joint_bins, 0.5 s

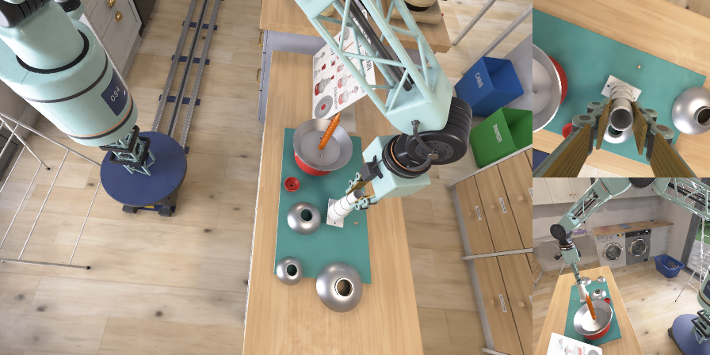R joints 20 59 64 0 57 -32, 973 -338 218, 1 0 -100, 22 -98 0, 33. Torso joints 228. Base. Camera 677 -598 884, 4 40 -92, 99 8 8

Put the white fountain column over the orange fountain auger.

120 103 135 127 146 129 0 128 128 128 128
